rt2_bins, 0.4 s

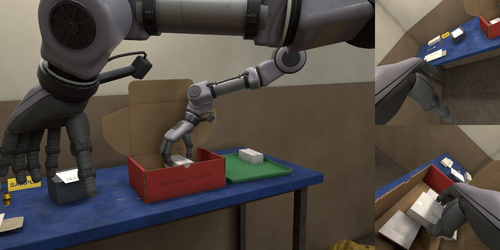R 445 -225 81, 0 0 -100, 82 58 0, 51, tips 15 13 124, 23 79 125, 5 79 125, -14 79 122, -34 77 110. L 500 380 233, 0 0 -100, -87 50 0, 96, tips 15 12 123, 26 -105 124, 5 -106 125, -16 -106 122, -40 -102 103. Base. Camera 277 741 367, 14 -98 -16, -99 -13 -3

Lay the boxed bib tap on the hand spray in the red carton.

0 128 128 118 128 128 128 159 128 125 129 129 129 128 128 129 128 128 128 128 128 129 128 128 128 128 128 128 128 0 128 128 128 128 128 128 128 128 128 128 128 128 128 128 128 128 128 128
